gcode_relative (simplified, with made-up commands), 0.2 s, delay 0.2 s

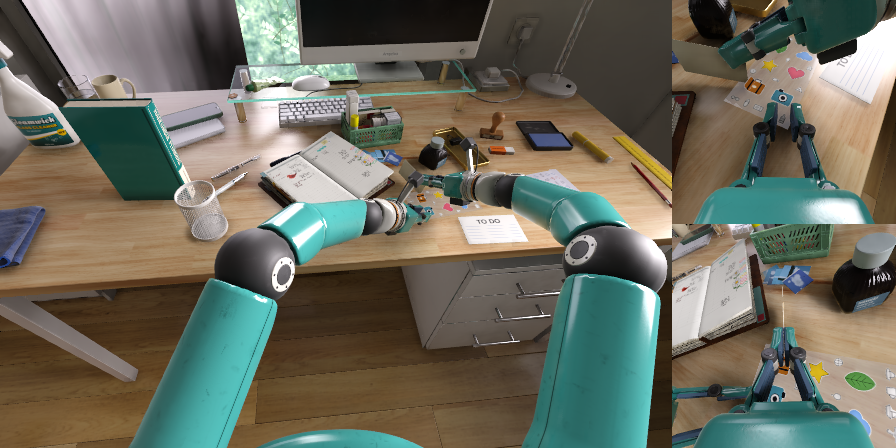R 755 -257 46, 71 52 -48, 46 -85 -25, 0. L 662 -233 18, 49 -69 -53, -82 -58 -1, 17. Camera 138 -3 603, 65 -2 -76, -4 -100 0

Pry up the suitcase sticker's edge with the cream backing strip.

T1 G91 G1 X-2.1 Y3.4 Z-0.4 A1.9 B1.2 C-0.4 S0.0
T2 G91 G1 X-3.6 Y2.0 Z0.1 A-0.3 B0.2 C1.4 S16.5
